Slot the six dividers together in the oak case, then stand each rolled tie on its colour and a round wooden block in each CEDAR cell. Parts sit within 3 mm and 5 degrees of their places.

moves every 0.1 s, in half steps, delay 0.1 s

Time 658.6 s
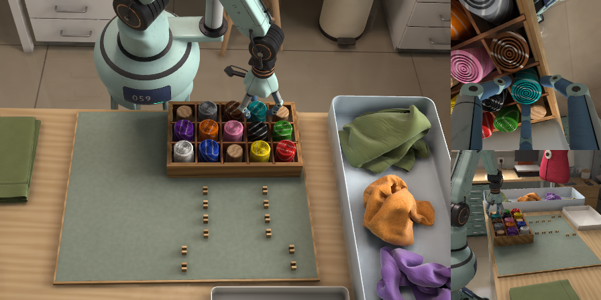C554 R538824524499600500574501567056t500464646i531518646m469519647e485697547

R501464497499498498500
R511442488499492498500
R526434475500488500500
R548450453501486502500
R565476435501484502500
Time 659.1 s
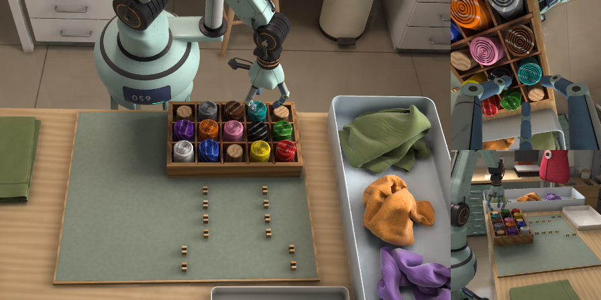C554 R544811518500600500569500573057t500464646i531518646m469519647e482695549

R567506434500484500500
R554524447500488500500
R530528469500492500500
R511526490
R502516499
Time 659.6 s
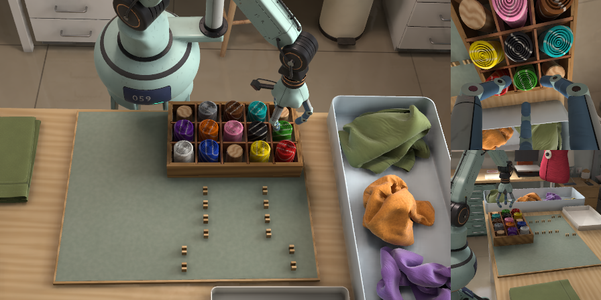C554 R556815507499600501561500579057t500464646i531518646m468519647e493703541

hold
hold
hold
hold
R500518500
R498534501
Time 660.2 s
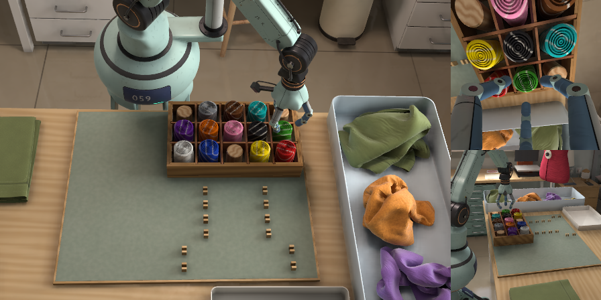C554 R556818507499600500561500579057t500464646i531518646m468519647e494704541

R497536499
R499528498t500505500i496498500m504497500
R500518500
R500508500m504497500
R500502500t500501500i496498500m504498500
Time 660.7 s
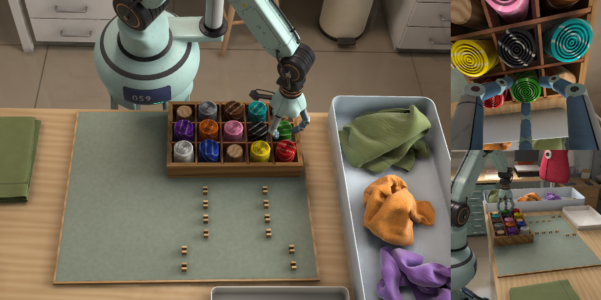C554 R555824507499600500561500579050t500468647i529516646m471517647e496706539

Rt500504499i495497499m506497498
Rt500509497i489494496m512493495
Rt500514496i484491494m517490493
Rt500513496
hold
hold
R500496500
R500492500
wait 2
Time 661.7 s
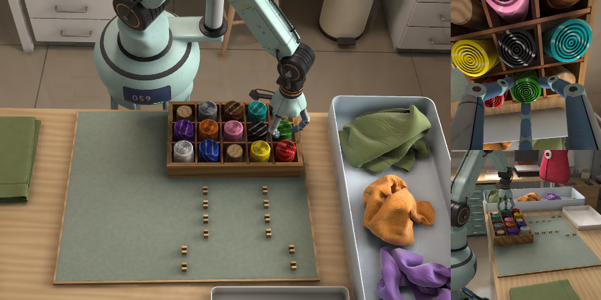C554 R555823507499600500561500579047t500469646i527515646m473516646e496705539

hold
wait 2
R503504501
R505508503t500509497i488494496m512493496
Rt500503499i496498499m504497499
Rt500499500i501500500m499501500
